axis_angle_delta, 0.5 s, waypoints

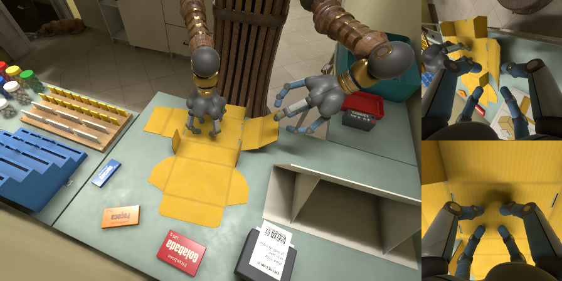R 567 -21 821, 0 0 -100, 66 75 0, 51, tips 0 -36 179, 36 1 179, 0 35 179, -36 0 179. L 545 241 945, 4 -59 -81, -74 53 -42, 64, tips 0 42 179, 42 0 179, 0 -42 179, -42 0 179. Base. Camera 1060 137 1463, -55 -16 -82, -28 96 1

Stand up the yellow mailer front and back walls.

right position: -0.2 0.0 -1.0; rotation: 0.74 -0.57 0.35 0.8; thumb: 0.0 0.1 0.0; index: -0.1 -0.1 0.0; middle: 0.0 0.1 0.0; ring: -0.1 0.2 0.1
left position: -3.9 -2.9 0.0; rotation: 0.87 -0.46 0.21 8.9; gripper: 4.6; thumb: 0.0 -1.1 -0.3; index: -1.6 0.0 -0.5; middle: 0.0 1.6 -0.5; ring: 1.6 0.0 -0.5
base: 0.0 0.0 0.0
